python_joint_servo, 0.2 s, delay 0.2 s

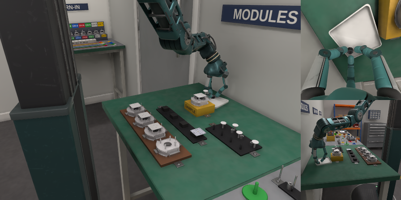R joints -49 38 46 -40 -78 -95, 469 338 27, 0 0 -100, -87 50 0, 22, tips 0 -19 152, 16 10 153, -17 10 153. Torso joints 749. Base. Camera 33 -533 429, 15 90 -42, 98 -17 -2
arm.servo_j([-0.850, 0.670, 0.804, -0.697, -1.368, -1.663])
arm.gripper.move(0.022)
arm.move_thumb(0.000, -0.019, 0.152)
arm.move_index(0.016, 0.010, 0.153)
arm.move_middle(-0.017, 0.010, 0.153)
torso.move(0.749)
base.move(0.000, 0.000, 0.000)

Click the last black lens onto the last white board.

arm.servo_j([-0.851, 0.677, 0.765, -0.703, -1.343, -1.640])
arm.move_thumb(0.000, -0.018, 0.152)
arm.move_index(0.017, 0.009, 0.153)
